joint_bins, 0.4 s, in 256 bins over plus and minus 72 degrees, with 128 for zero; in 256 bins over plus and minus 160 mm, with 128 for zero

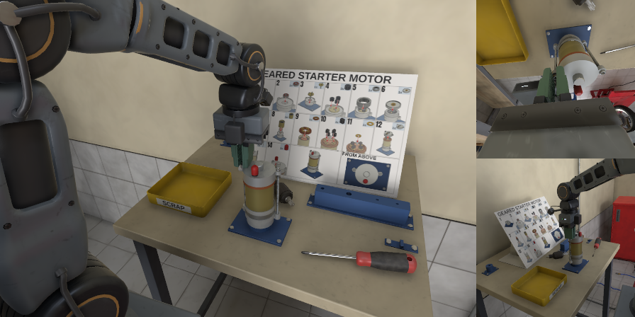R joints 18 2 112 0 66 163, 412 -111 169, 0 0 -100, -1 -100 0, 8. Torso joints 408. Base. Camera -63 -289 471, 80 32 -51, 34 -94 -6

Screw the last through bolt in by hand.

128 128 128 128 128 130 62 128 128 128 128
